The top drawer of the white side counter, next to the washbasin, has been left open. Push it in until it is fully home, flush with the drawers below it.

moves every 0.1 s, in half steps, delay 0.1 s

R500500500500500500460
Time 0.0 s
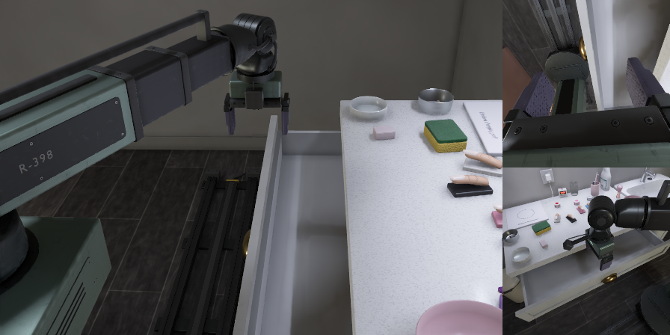C532 R493632492500600500599500490094e478583472

R501500502500500494460
R501498504499500484460
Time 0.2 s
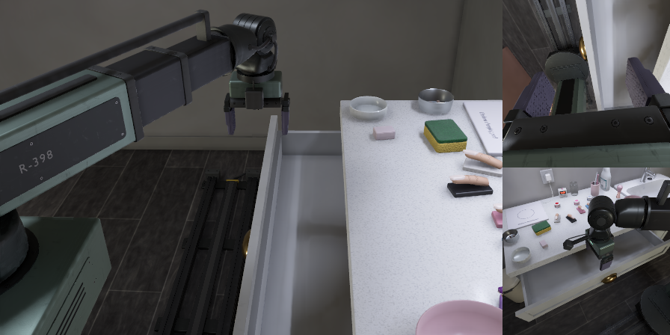C532 R493632492500600500599500489094e478583472

R500496506496500474500
R500492508496500466460
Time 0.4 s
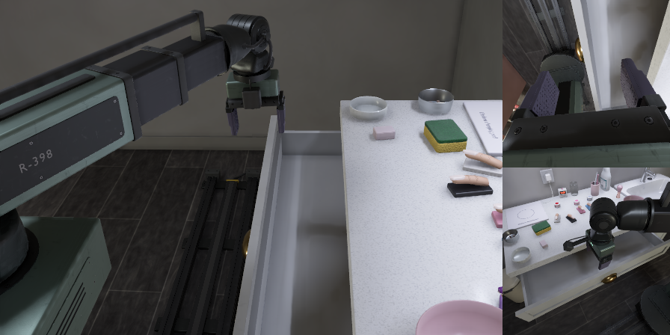C532 R493631493508600500599492490074e475583472

R500488508495500462460
R500482508495500462460
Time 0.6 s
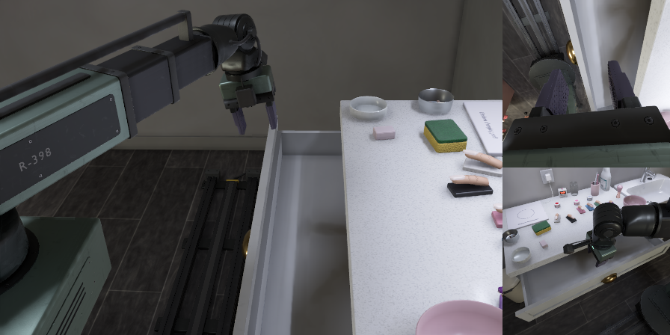C532 R493630494522598498597478490046e470583473

R499478509497500461462
R497474509497500461500
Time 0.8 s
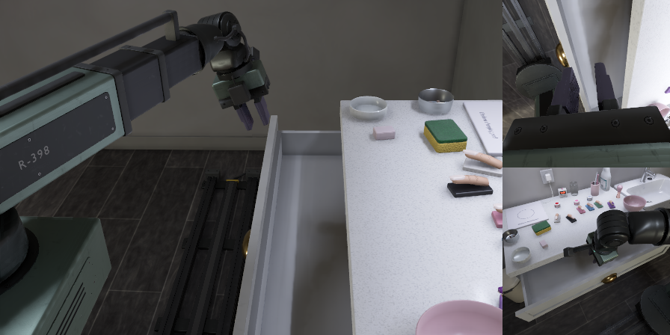C532 R493628495536593496593464490017e464583475

R494470508495500462500
R490466509495500462500
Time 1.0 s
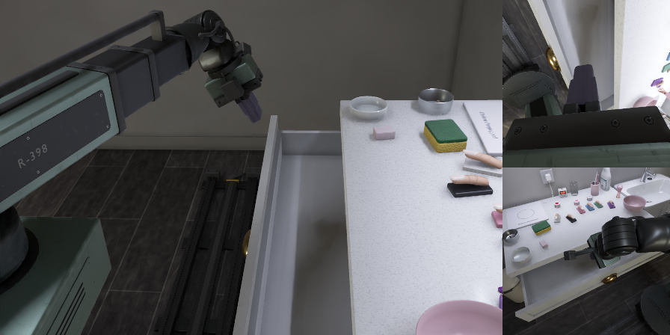C532 R492625495549587495586450491000e458583475

R488460510497500461500
R486456510497500461500
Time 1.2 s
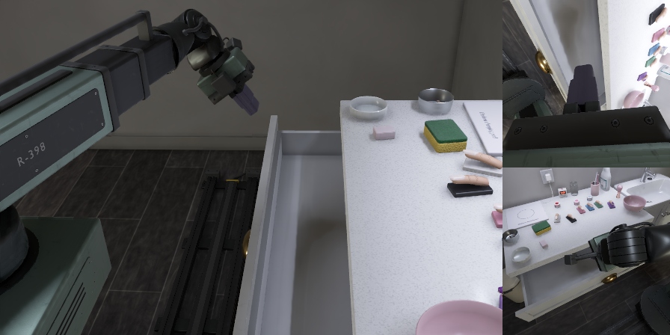C532 R491621497561579493578438492000e452583477

R485454511495500462500
R480450510495500462500
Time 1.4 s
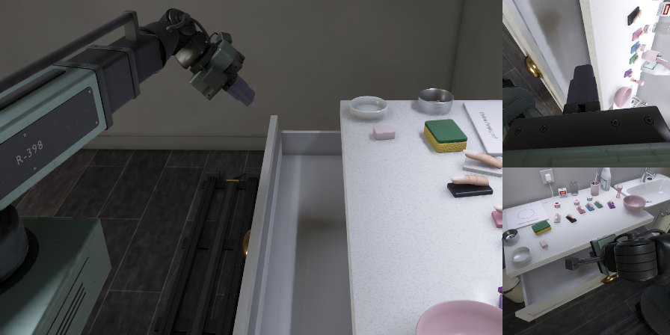C532 R490616498572569493568427493000e446583478

R476448511497502461500
R472444513497502461500
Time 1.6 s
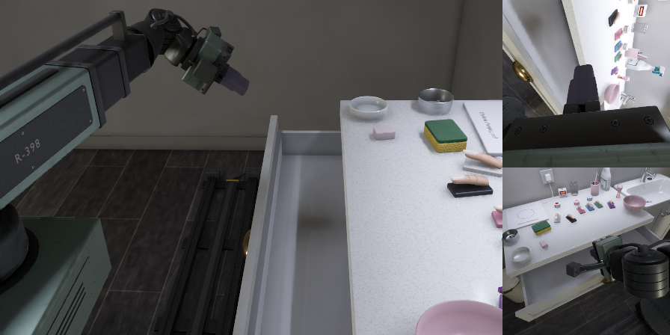C532 R487611499582557491557418494000e441583479

R472448511496500466500
R475456508496500472500
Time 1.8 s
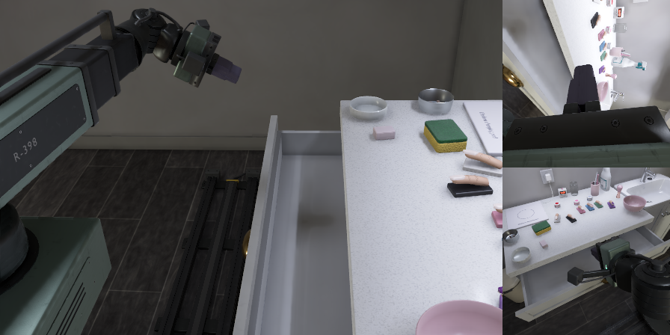C532 R484605500589545491545411495000e435583481

R483470505496500480500
hold
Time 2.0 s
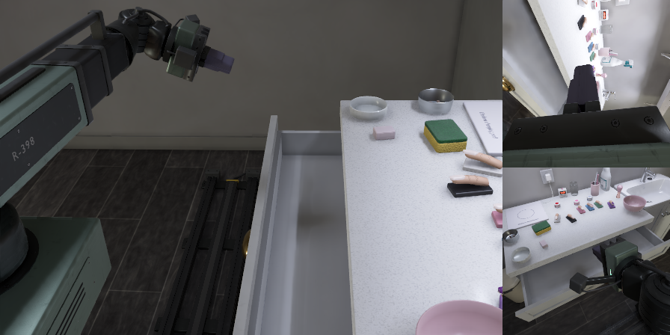C532 R481600501593536490536407496000e431583481

R500496500
hold
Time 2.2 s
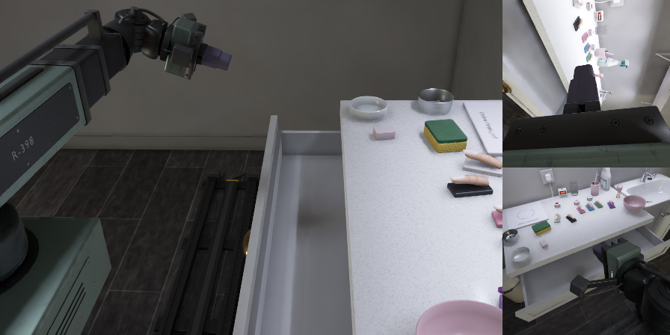C532 R481600501593534490534406496000e429583482

hold
R500502500
R500508500e501508502
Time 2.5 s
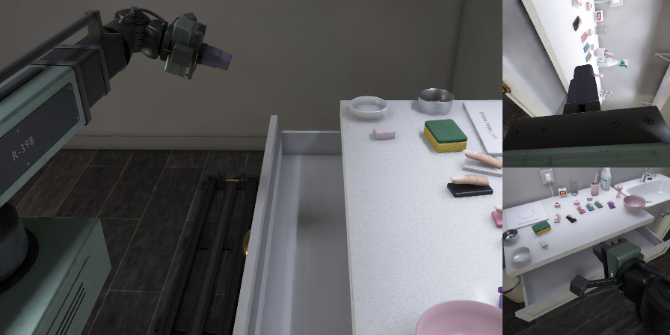C532 R481599501593534490534406496000e430583482

R500516500e500516500
R500524500e500524500
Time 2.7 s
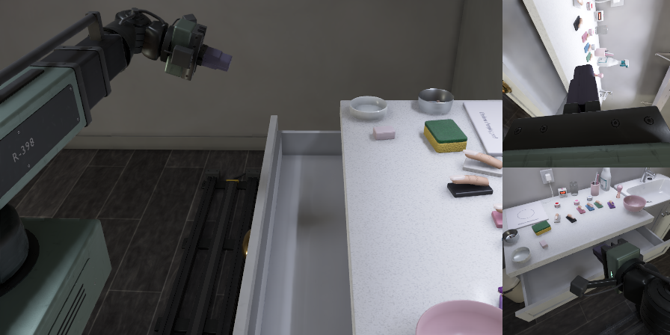C532 R481601501593534490534406496000e430583482

R500532500e500532500
R500538500e500538500
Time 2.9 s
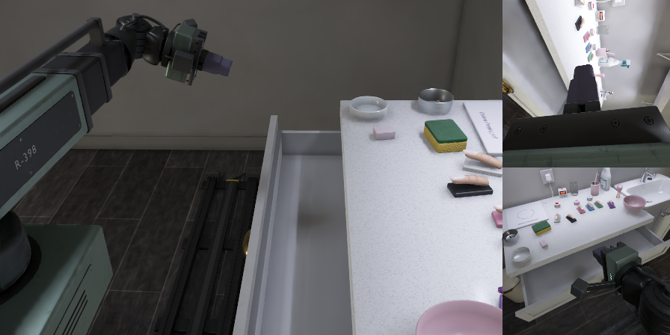C532 R481604501593534490534406496000e430586482

R500544500e502540499
R500550500e502542501
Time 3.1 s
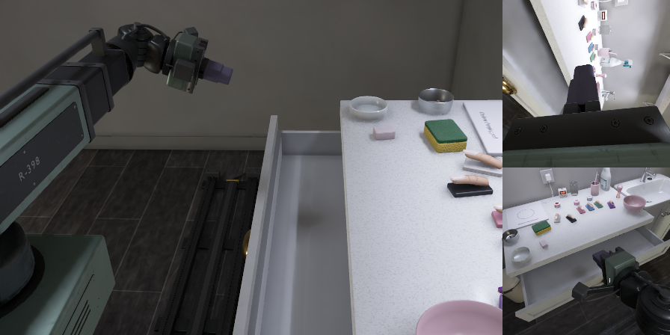C532 R481608501593534490534406496000e430590482

R500556500e502542501
R500554500e502542501
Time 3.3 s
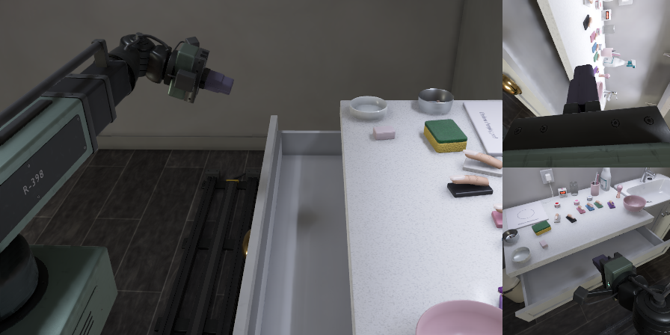C532 R481614501593535490535406496000e430595482

R500550500e502542501
R500548500e500542500
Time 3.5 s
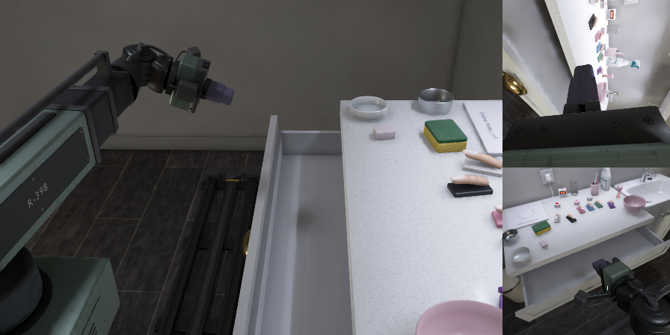C532 R481619501593536490536407496000e430600482

R500550500e501542502
R500550500e501542502
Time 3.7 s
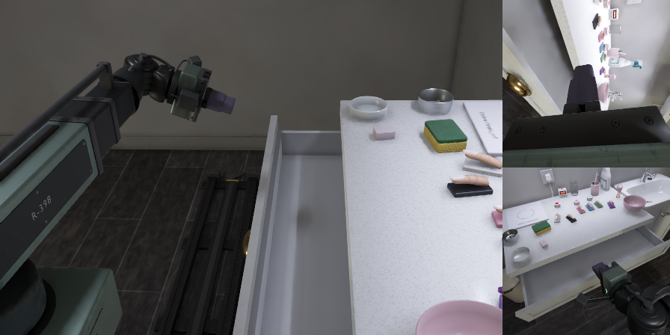C532 R481624501593536490536407496000e430605482

R500550500e500542500
R500550500e500542500
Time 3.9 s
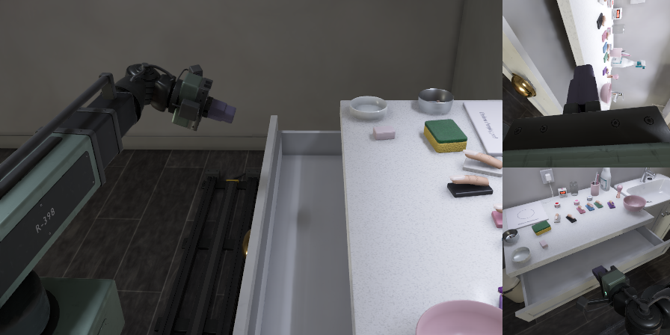C532 R481629501593536490536407496000e430610482

R500550500e500542500
R500550500e500542500
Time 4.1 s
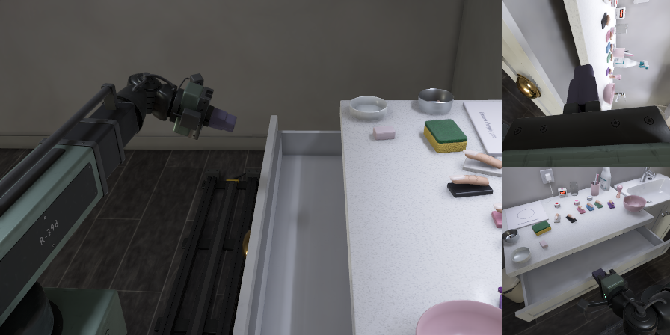C532 R481634501593536490536407496000e430615482

R500550500e501542502
R500550500e501542502
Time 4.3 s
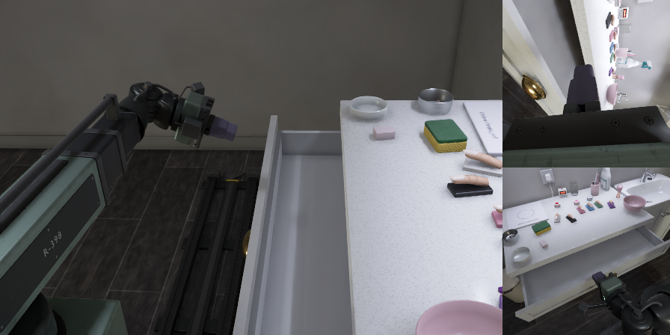C532 R481639501593536490536407496000e430620482

R500550500e501542502
R500546500e500542500
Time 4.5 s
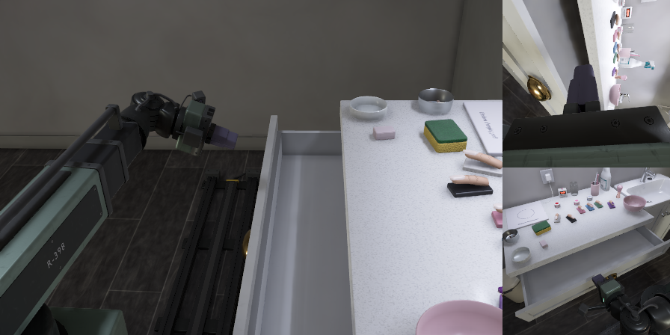C532 R481644501593536490536407496000e430625482

R500546500e500542500
R500552500e501542502
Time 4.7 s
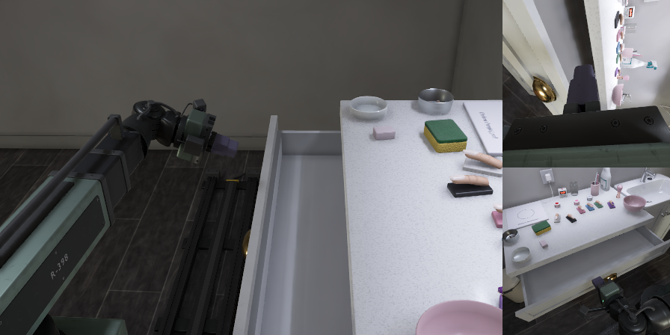C532 R481649501593536490535407496000e430630482

R500550500e502542501
R500548500e500542500
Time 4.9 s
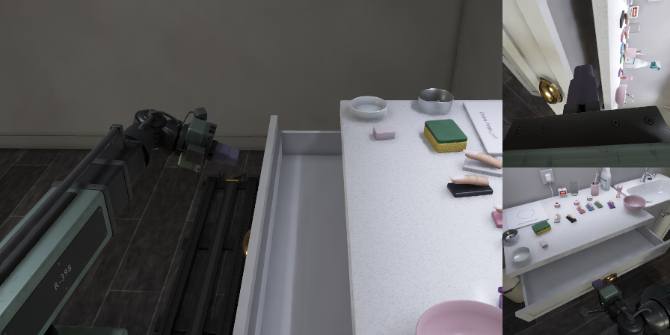C532 R481654501593536490536407496000e430635482

R500550500e501542502
R500550500e501542502
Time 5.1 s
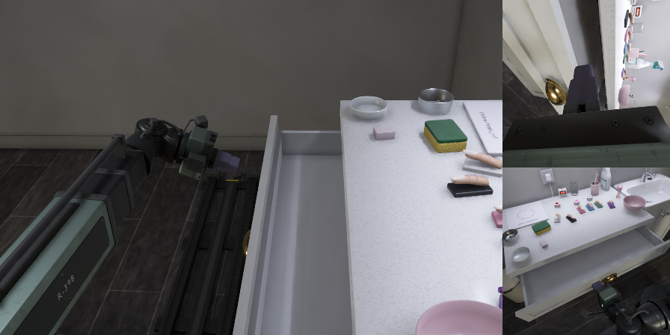C532 R481659501593536490536407496000e430640482

R500548500e501542502
R500550500e501542502
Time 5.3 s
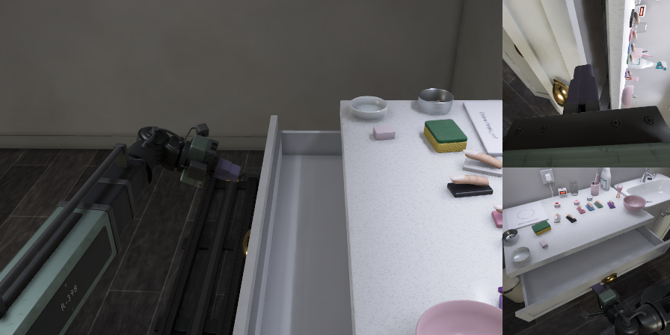C532 R481664501593536490536407496000e430645482

R500550500e501542502
R500548500e501542502
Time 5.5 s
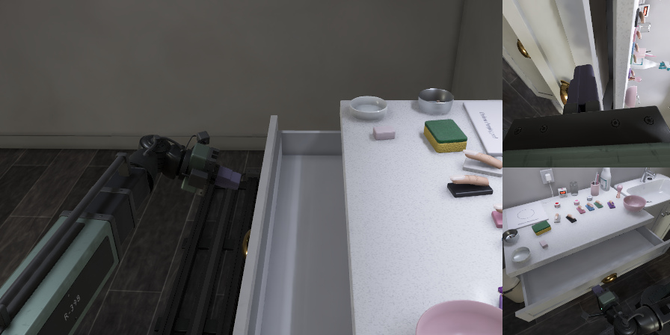C532 R481669501593536490536407496000e430650482

R500548500e501542502
R500544500e500542500
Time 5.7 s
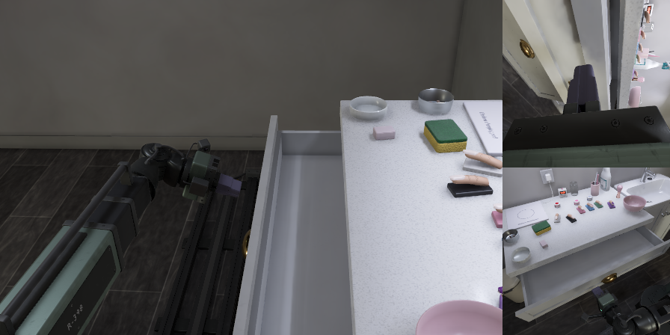C532 R481674501593536490536407496000e430655482

R500538500e498542501
R500528500e498534501
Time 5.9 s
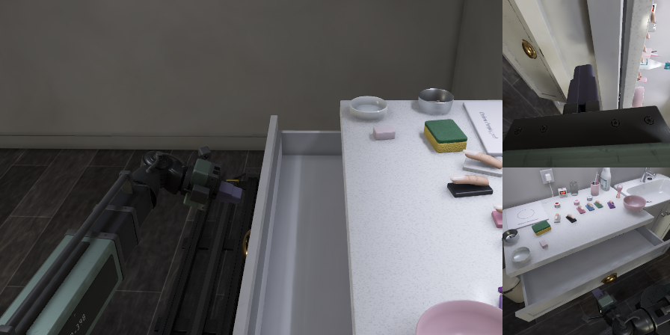C532 R481678501593535490535406496000e430660482

R500518500e500520500
R500510500e500510500
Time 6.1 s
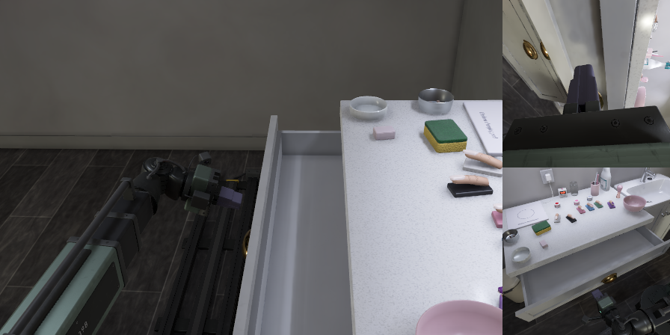C532 R481681501593534490534406496000e430664482

hold
hold
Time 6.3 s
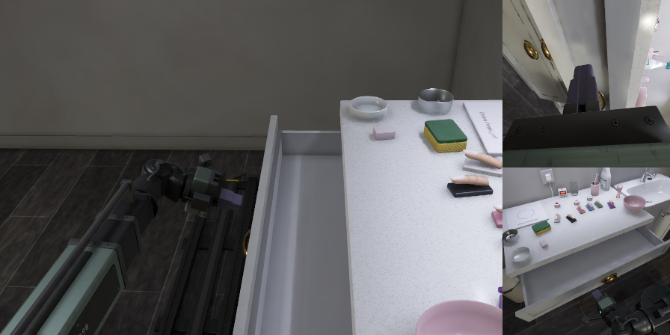C532 R481682501593534490534406496000e430665482

R520500498
R542500493
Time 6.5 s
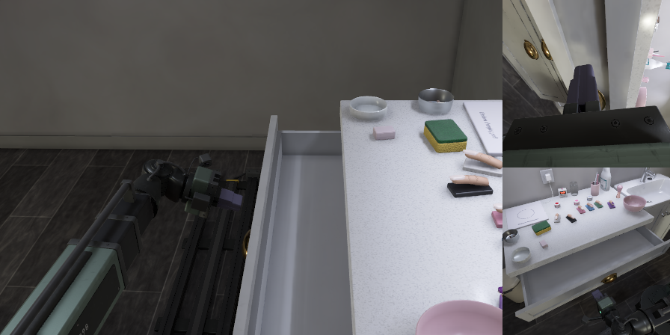C532 R481682501593534490534406496000e430665482

R548500494
R548500494
